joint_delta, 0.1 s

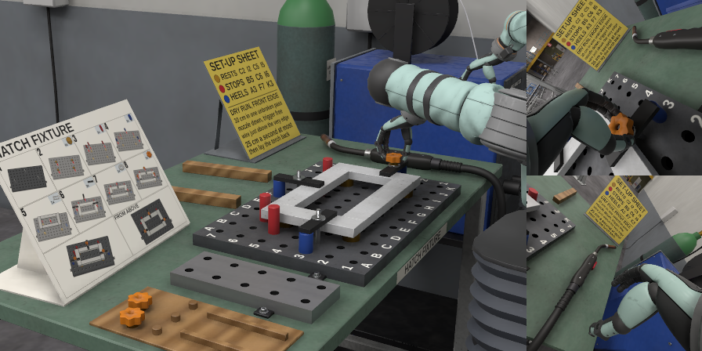R joints 31 130 -36 122 110 -38 42, 412 -441 186, 0 0 -100, 100 -8 0, 64, tips 13 1 104, 18 78 105, 3 77 105. L joints 105 7 -88 74 87 -90 121, 493 -164 74, 0 1 -100, -100 4 0, 31, tips 16 -16 104, 21 -59 105, 6 -60 105. Torso joints 250. Base. Camera -351 1454 623, 58 -75 -32, -79 -61 0

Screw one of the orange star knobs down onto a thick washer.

R501502498501500502499500t500499500i500500500 L464550527554429604314485t499463485i497520493m499520492 B500500500
